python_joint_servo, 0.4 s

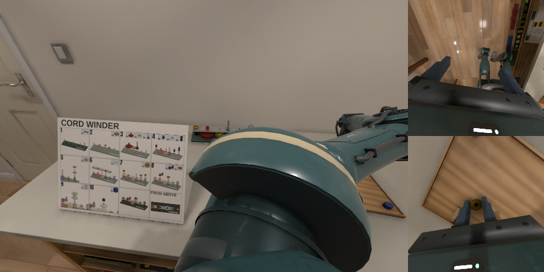R joints 85 137 -121 47 -78 77 122, -264 -698 26, -25 16 -95, 55 84 0, 26. L joints -3 124 33 118 -46 96 -138, 306 294 338, 0 0 -100, 0 -100 0, 110. Torso joints 346. Base. Head -66 34. Camera 66 -80 492, 34 -75 -56, -91 -41 0
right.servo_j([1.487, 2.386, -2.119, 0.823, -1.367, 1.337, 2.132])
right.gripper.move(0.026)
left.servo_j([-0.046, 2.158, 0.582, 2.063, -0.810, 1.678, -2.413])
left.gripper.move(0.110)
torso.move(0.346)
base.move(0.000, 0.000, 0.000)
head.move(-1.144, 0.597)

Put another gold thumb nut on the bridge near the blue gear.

right.servo_j([1.442, 2.397, -2.086, 0.852, -1.353, 1.352, 2.138])
right.gripper.move(0.016)
